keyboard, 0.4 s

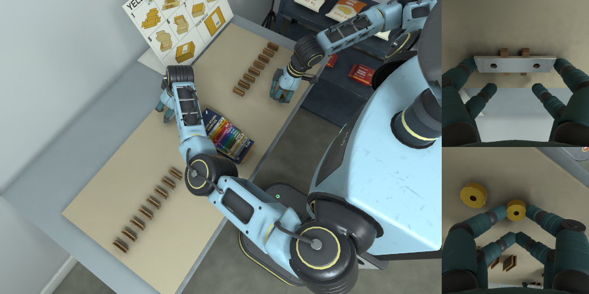R 194 798 561, -24 97 1, -6 0 -100, 18, tips 19 -16 130, 19 18 131, -19 6 126, -19 -6 127. L -181 796 513, -29 94 19, -56 -1 -83, 91, tips 19 53 131, 19 -53 131, -19 -33 131, -19 31 131. Base. Camera 1674, -1 91 41, 100 1 0

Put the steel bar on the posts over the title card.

R> r5 x15 index 0 -2 0 middle 0 1 1 L> x2 thumb 0 -3 0 index 0 4 0 middle 0 7 -1 ring 0 -5 -1
